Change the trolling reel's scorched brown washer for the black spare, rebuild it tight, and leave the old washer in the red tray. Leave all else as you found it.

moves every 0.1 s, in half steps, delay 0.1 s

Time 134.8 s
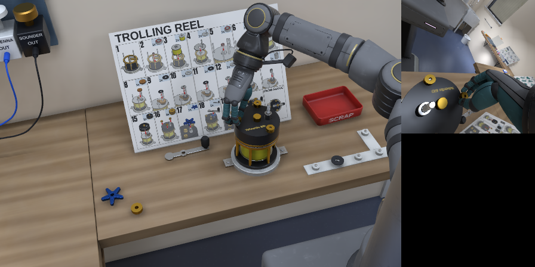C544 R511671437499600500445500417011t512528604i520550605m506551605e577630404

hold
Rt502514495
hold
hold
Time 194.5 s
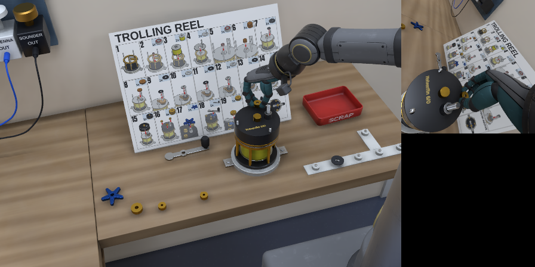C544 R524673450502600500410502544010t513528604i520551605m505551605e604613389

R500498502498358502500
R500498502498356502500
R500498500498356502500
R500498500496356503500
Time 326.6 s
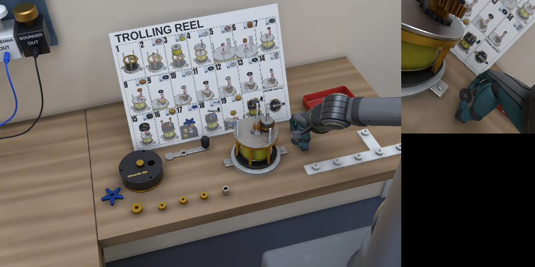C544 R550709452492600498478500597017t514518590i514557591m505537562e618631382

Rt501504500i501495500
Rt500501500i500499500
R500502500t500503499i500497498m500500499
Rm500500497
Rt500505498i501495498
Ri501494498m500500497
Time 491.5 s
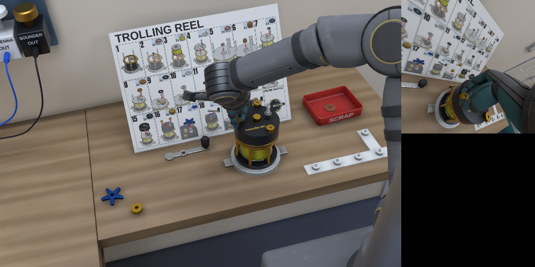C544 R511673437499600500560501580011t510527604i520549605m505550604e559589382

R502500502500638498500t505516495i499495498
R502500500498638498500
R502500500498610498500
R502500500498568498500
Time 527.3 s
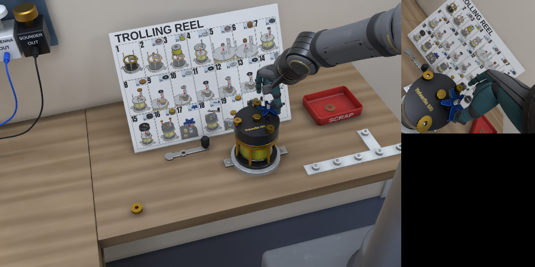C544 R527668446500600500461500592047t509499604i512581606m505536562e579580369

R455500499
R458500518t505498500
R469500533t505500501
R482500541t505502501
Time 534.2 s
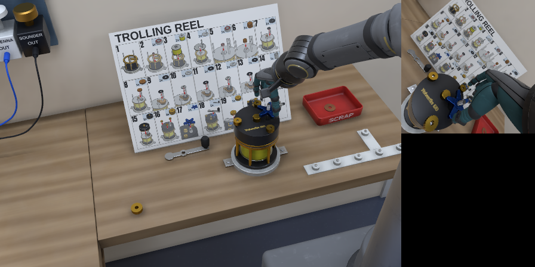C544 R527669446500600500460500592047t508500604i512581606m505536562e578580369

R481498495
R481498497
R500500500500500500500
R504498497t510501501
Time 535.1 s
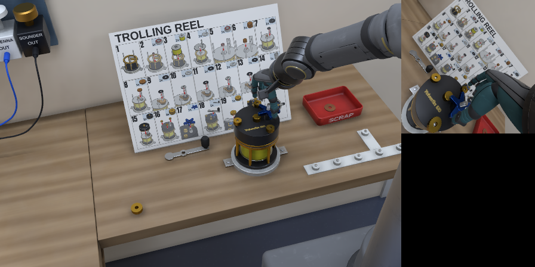C544 R526669445500600500460500592048t509498604i512581606m505536562e578580369

R509496509500502500500
R509482509
R505464505
R504444497
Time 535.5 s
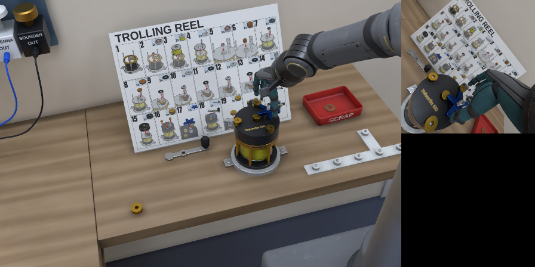C544 R528667446500600500460500592047t514499605i512581606m505536562e579580368

R502434490t501500500
R505442477t498498500
R503458467
R504478471
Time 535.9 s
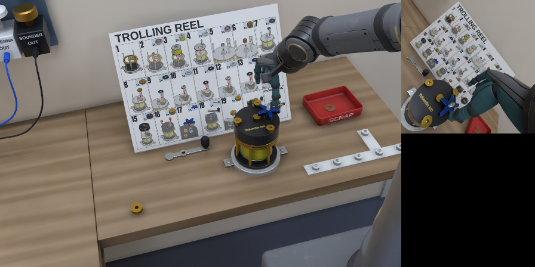C544 R528657443500600500461500592048t514498605i512581606m505536562e580577361

hold
hold
hold
hold
hold
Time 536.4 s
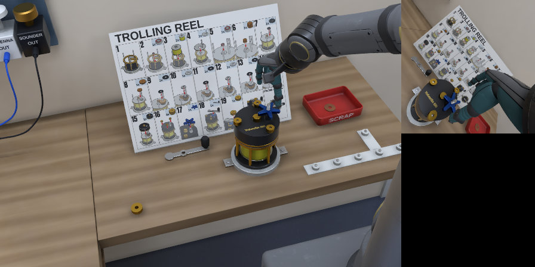C544 R528656441500600500461500592049t513498605i512581606m505536562e580576358

hold
R502500502
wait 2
R500500502m500500501
Rt499498500i502503500m499501510
R500500502t499495499i505506499m499509527
Rt500493499i506507499m499533540
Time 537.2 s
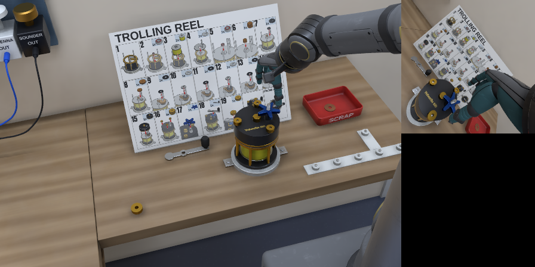C544 R528656441500600500461500592050t513497605i513583606m505536568e580576358

Rt500494498i506506499m501550532
Rm501541517
Rm501526503
Rm500511499
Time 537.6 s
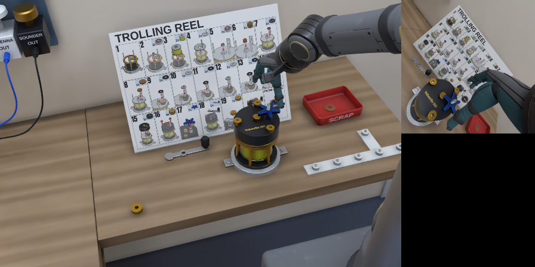C544 R528656441500600500461500592081t513490603i520589604m505582606e580576358

hold
Rt500499500
Rm500501500
hold
hold
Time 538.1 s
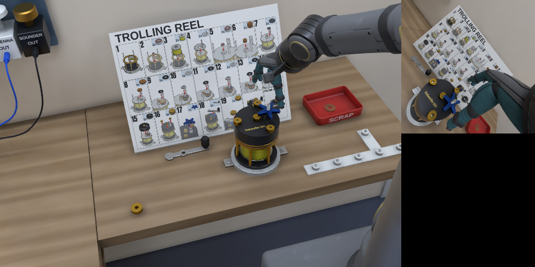C544 R528656441500600500461500592081t513489603i520589604m505590605e580576358

hold
R484502504500512500500t500505501i500495501m500494500
R465504507500524500500t500511501i500489501m500488500
R437504513500542500500t500511501i500488501m500488500e448504530
R418504516500556500500t500513500i500491499m500488500e452516556
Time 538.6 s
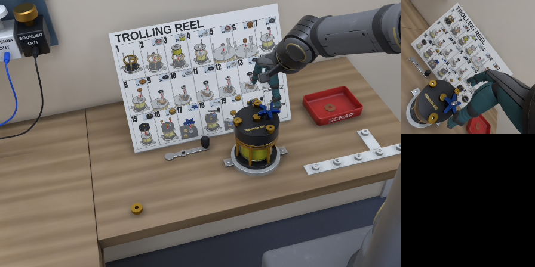C544 R525657441500600499468501595073t513496604i520581606m505582605e574576360

R400504523500568500500t500512500i500492499m500488500e443532581
R385506527502578500500t500512500i500490500m500488500e421548595
R383516526502584500500t500503500i500499500m500499500
R392534522502590500500t500507500i500497500m500498500
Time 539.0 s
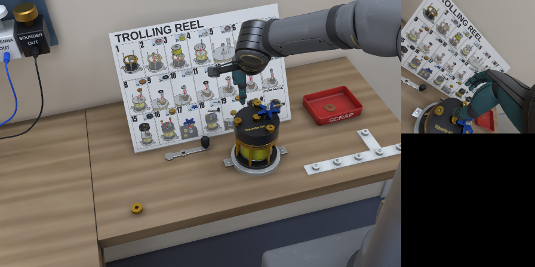C544 R508657445500600499507502600047t513510605i520570605m505568605e563583375

R415562515502590500500t500503500i500496500m500496500
R443590509502590498500t500504500i500495500m500495500
R466612505502588498500i500495500
R480624503502588498500t500504500i500498500
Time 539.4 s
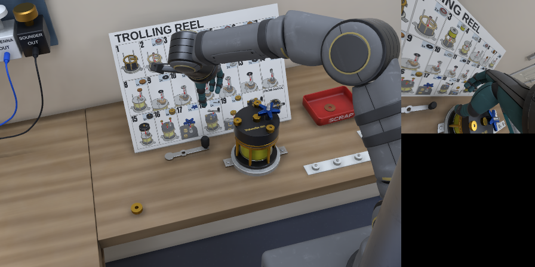C544 R494668448500600499556501583040t513514605i520566605m505565605e544599387

R488614502502578500500t500501500i500498500
R494592501502560500500t500504500i500497500m500497500
R498558500502538500500t500499500i500499500m500499500
R500530500502520500500
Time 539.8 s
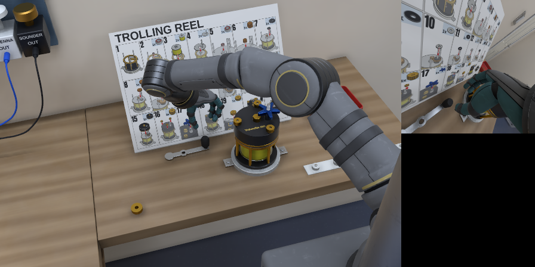C544 R492686448500600500586500552035t513516605i520563605m505563605e532617390

hold
hold
hold
hold
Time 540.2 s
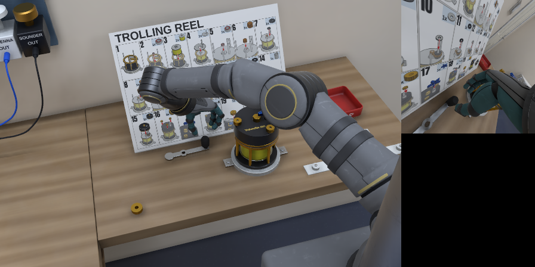C544 R492689448500600500588500547036t513515605i520564605m505564605e531619390

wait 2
R502512502498498500500
R502526502498494500500e505512507
R502544502e503522508
R502554500500494502500e501524510
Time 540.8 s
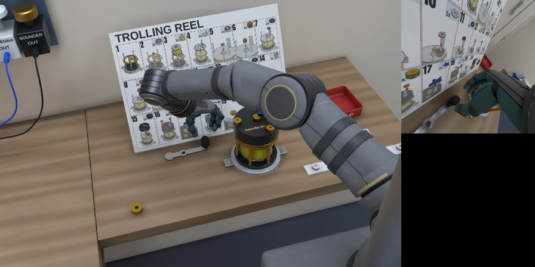C544 R492692448500600500587500549036t513515605i520564605m505564605e531621391

R502550502500496502500
R502538500
R502520502
hold
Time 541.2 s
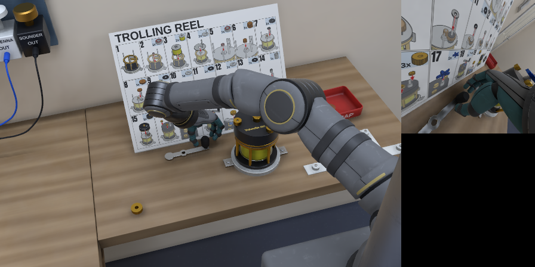C544 R492700449499600500586501550036t513515605i520564605m505564605e531624392

hold
Rt500503500i500497500m500497500
Rt500508500i500491500m500492500
Rt500512500i500488500m500488500
Rt500511500i500489500m500489500
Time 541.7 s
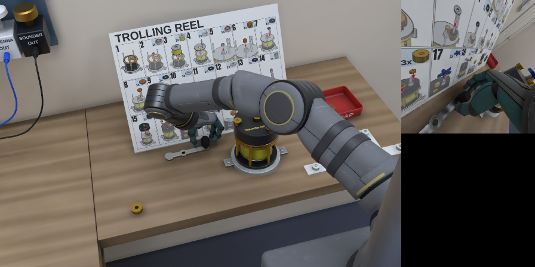C544 R492700449499600500586501550031t513517605i520561606m505561605e531624392

Rt500504499i500497499m500498499
Rt501509497i499496498m500497498
Rt501515495i499494498m500494497
Rt501515495i499493498m500493497
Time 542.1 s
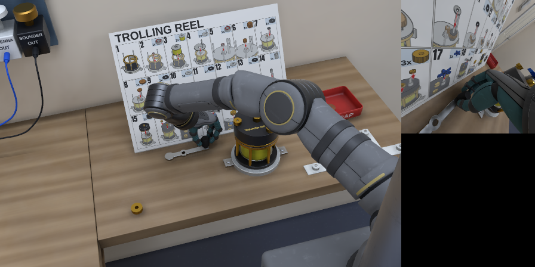C544 R492700449499600500586501550016t513525604i520553605m505554605e531624392

hold
Ri498492497m500492497
Rt501514496i498492498
hold
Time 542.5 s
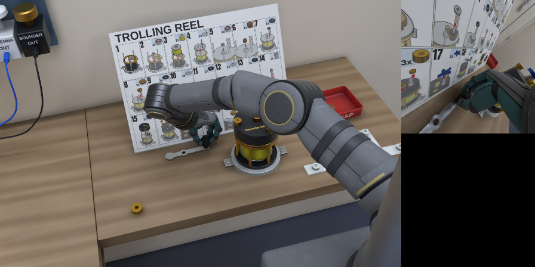C544 R492700449500600500586501550014t513526604i520552605m505553605e531624392

hold
hold
R502482500
R502462500
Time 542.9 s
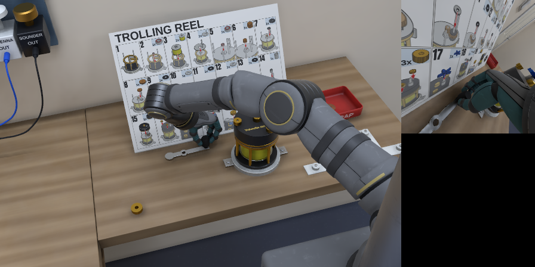C544 R492700449499600500586501550014t513526604i520552605m505553605e531624392

R502438500
R502422500
R502414500
R502410500
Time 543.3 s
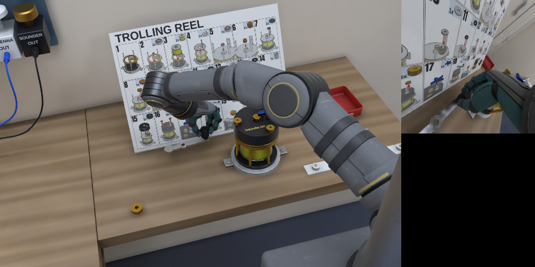C544 R492688449499600500586501550014t513525604i520552605m505553605e533618391

R500410500
R500410500
R502410500
R502410502
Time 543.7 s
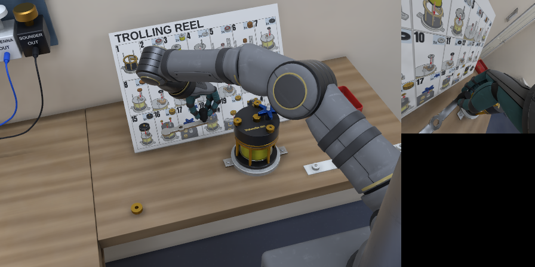C544 R492673449499600500586500550014t513525604i520552605m505553605e534611388

R502410502
R504412501e503482491
R508412501500498500500e507478493
R520420501500496500500
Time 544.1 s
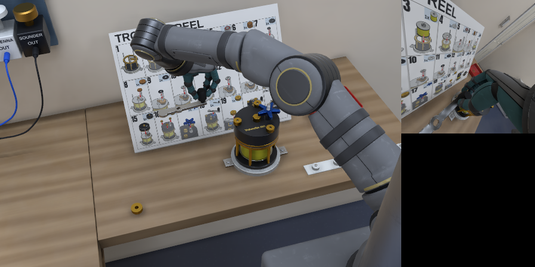C544 R492658449499600500586501551014t513525604i520552605m505553605e534608387

R555442504500486500500
R594468506500476500500
R626488505500470500500
R640496503500466500500
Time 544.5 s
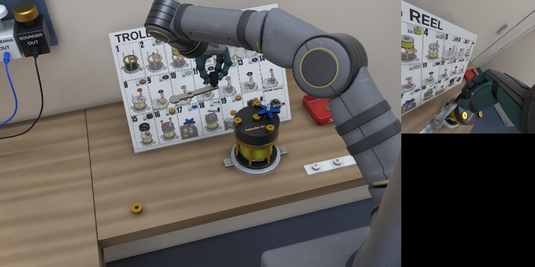C544 R504651450499600500580500560014t513525604i520552605m505553605e547594384

R644498503500466500500e608418441
R644500503498466500500
R640500505498466498500t501515495i499494498m500494498
R628502505498468498500
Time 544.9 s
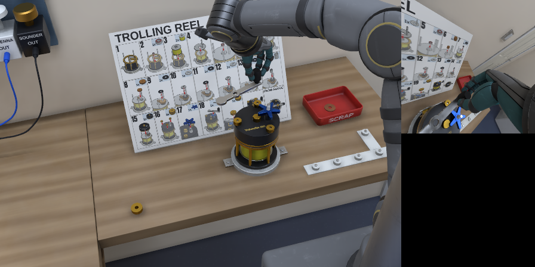C544 R528651450499600500566500575014t513525604i520552605m505553605e564582373

R591512502500476500500
R553522502500486500500
R520520501
hold
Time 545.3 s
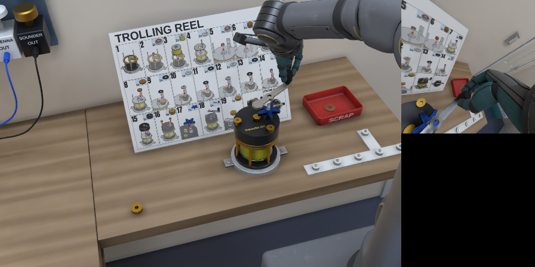C544 R540654450500600500557500582014t513526604i520552605m506553605e568578367

R502504500
hold
hold
hold
hold
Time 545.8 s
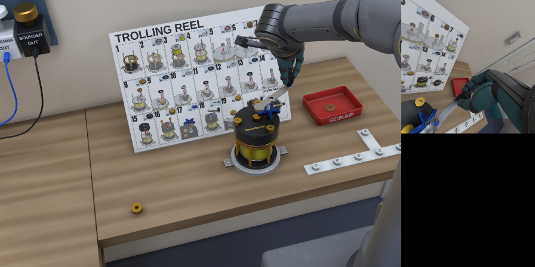C544 R540654450500600500558500582014t513526604i520552605m506553605e568578367

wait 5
R498506502
R497514505
R497518505
R499516504
R500512502
